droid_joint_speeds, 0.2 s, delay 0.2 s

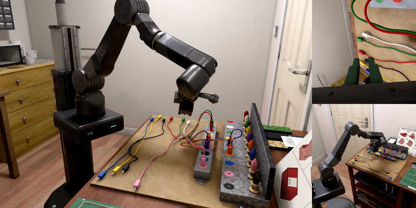R joints -7 53 59 37 102 -34, 553 140 112, -55 53 -64, 35 -55 -76, 17. Torso joints 391. Camera 1119 -547 407, -69 66 -30, 69 73 0

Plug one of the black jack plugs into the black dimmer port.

[0.02, -0.04, 0.19, 0.02, -0.06, 0.62, 0.85, 0.000]
